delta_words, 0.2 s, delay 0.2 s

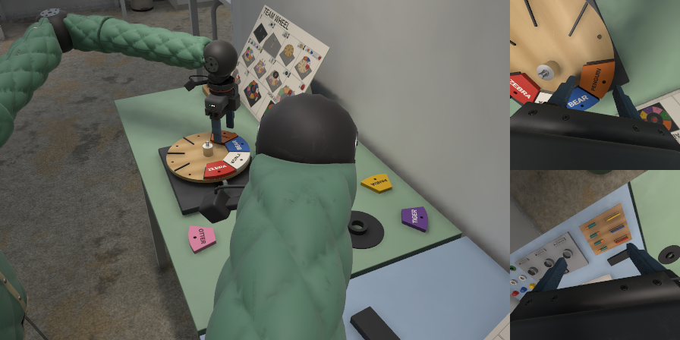R 43 419 316, 0 100 0, -15 0 99, 110. L -90 635 1022, 0 100 0, 37 0 93, 69. Base. Camera 706, 0 60 80, 100 1 0

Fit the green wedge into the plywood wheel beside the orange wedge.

R right 1 down 1 near 1 tipaway 0 L right 90 up 16 near 50 ccw 20 B500500500
